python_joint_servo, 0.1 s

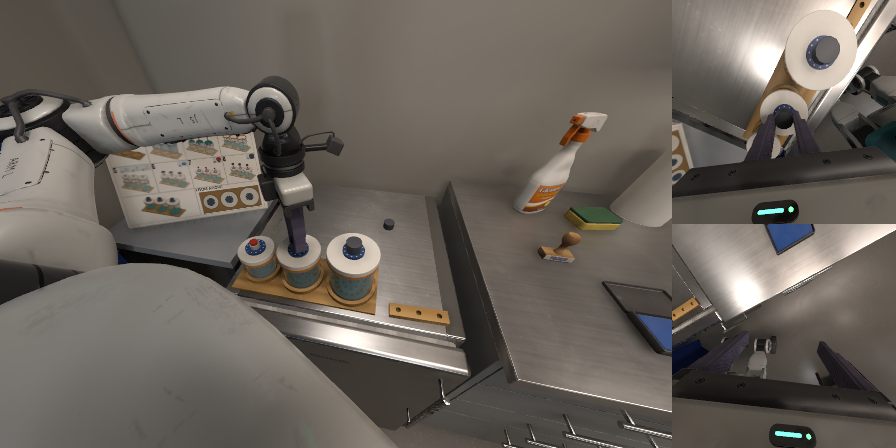R joints -22 132 34 107 -51 84 -138, 400 -300 245, 0 0 -100, -11 -99 0, 128. L joints 121 79 -109 128 -78 96 -156, 333 329 138, 0 0 -100, -42 -91 0, 32. Torso joints 354. Base. Head 40 42. Camera 134 54 479, 57 48 -67, 64 -76 0
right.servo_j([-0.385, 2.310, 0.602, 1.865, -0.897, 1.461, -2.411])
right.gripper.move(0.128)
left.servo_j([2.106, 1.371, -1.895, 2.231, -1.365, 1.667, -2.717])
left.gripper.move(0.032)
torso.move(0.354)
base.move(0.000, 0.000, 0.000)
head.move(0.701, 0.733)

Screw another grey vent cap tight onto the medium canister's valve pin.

left.servo_j([2.092, 1.372, -1.879, 2.231, -1.367, 1.670, -2.879])
left.gripper.move(0.043)
head.move(0.699, 0.733)
